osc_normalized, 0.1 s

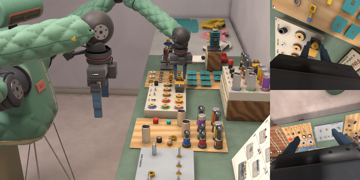R 508 -539 347, 0 0 -100, 0 100 0, 110. L 757 264 83, 0 0 -100, 99 12 0, 32. Base. Camera 676 -1408 793, -8 90 -42, 100 7 -3

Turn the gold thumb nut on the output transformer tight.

[0.000, 0.000, 0.000, 0.000, 0.000, 0.000, -1.00, 0.001, 0.000, -0.003, 0.002, 0.002, 0.007, 1.00, 0.000, 0.000, 0.000]
